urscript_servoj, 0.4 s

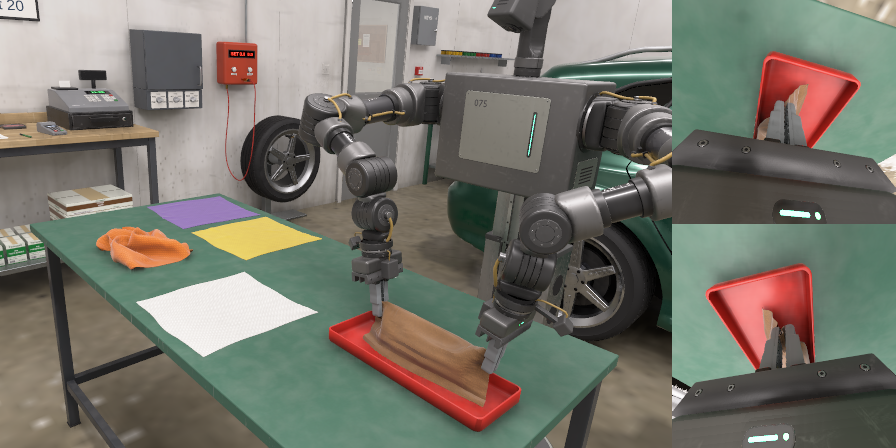R joints 87 8 -111 90 -59 -2 82, 501 -22 872, 0 18 -98, -100 1 0, 7. L joints 88 38 -112 101 -58 -1 61, 501 243 870, 0 -17 -98, 100 0 0, 3. Torso joints 784. Base. Camera 1288 619 1389, -67 -67 -31, -72 69 5
servoj([1.5157, 0.1400, -1.9289, 1.5788, -1.0297, -0.0380, 1.4389]) # right
rq_move(239) # right
servoj([1.5328, 0.6685, -1.9622, 1.7659, -1.0149, -0.0244, 1.0681]) # left
rq_move(248) # left
set_torso([0.784])
set_base([0.000, 0.000, 0.0000])

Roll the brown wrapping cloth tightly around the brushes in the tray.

servoj([1.5626, 0.1680, -1.9167, 1.6602, -1.0253, -0.0217, 1.4903]) # right
rq_move(241) # right
servoj([1.5801, 0.7044, -1.9556, 1.8264, -1.0227, 0.0083, 1.0948]) # left
rq_move(243) # left
set_torso([0.783])
set_base([0.000, 0.000, -0.0005])
